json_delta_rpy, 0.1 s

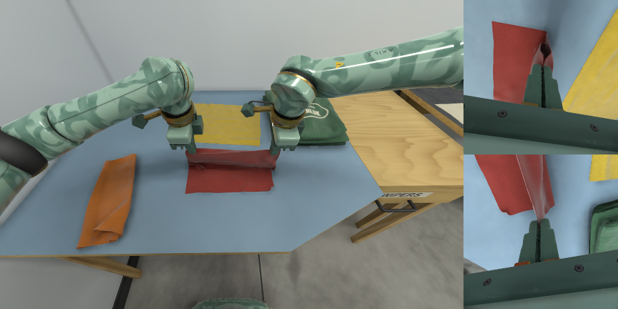R 507 -119 936, 15 -1 -99, 99 1 15, 3. L 510 114 938, 15 -1 -99, 99 1 15, 2. Base. Head 0 49. Camera 179 0 1289, 66 0 -75, 0 -100 0

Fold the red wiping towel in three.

{"right": {"position": {"x": -8.6, "y": 0.1, "z": -2.2}, "rotation": {"roll": -0.1, "pitch": -2.2, "yaw": 0.0}, "grip": 0.04}, "left": {"position": {"x": -7.8, "y": 0.1, "z": -2.5}, "rotation": {"roll": 0.4, "pitch": -2.2, "yaw": 0.0}, "grip": 0.00}}
